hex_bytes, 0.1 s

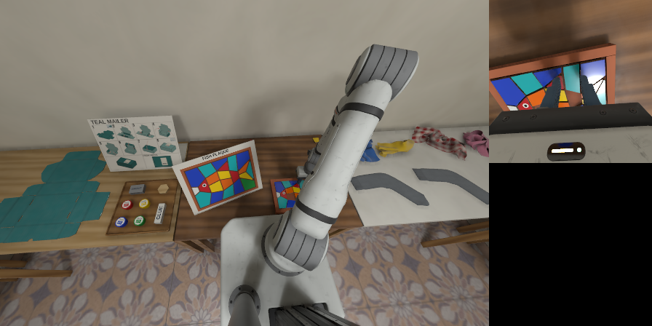R 308 767 400, 0 100 0, 100 0 -4, 32. Base. Camera 820, 0 83 56, 100 0 0

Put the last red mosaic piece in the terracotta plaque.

89777A7E27FF8027E4B48800800800
